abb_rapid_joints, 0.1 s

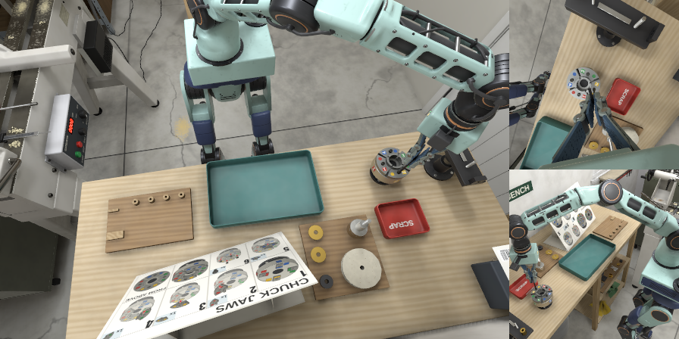R joints -25 57 42 58 -36 76 -69, 495 447 170, 1 0 -100, 77 64 0, 4. Torso joints 415. Base. Camera 740 10 809, -41 5 -91, 16 99 -2
MoveAbsJ [-25.0,57.1,42.4,57.7,-36.0,76.3,-68.7], vmax, fine, tool0;
g_MoveTo 3.6;
Set_torso [415.0];
Set_base [0.0,0.0,0.0];

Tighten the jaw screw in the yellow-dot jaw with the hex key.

MoveAbsJ [-27.4,55.9,37.0,57.2,-31.6,75.5,-43.6], vmax, fine, tool0;
g_MoveTo 0.0;
